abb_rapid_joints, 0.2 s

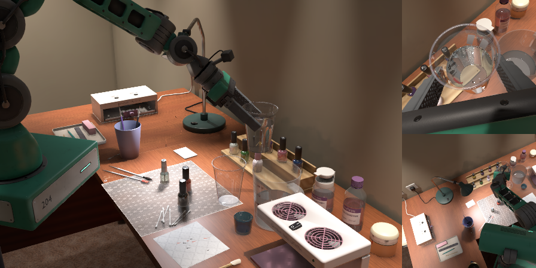R joints -54 7 36 88 31 9 28, 543 374 234, 72 13 -68, 18 -98 0, 78. Torso joints 542. Camera 766 -790 713, -28 87 -40, 95 30 -1
MoveAbsJ [-54.0,7.3,36.3,88.0,30.7,9.2,27.5], vmax, fine, tool0;
g_MoveTo 77.5;
Set_torso [542.4];

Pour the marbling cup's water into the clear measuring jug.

MoveAbsJ [-54.0,7.4,36.2,87.9,30.7,9.4,27.5], vmax, fine, tool0;
g_MoveTo 74.0;
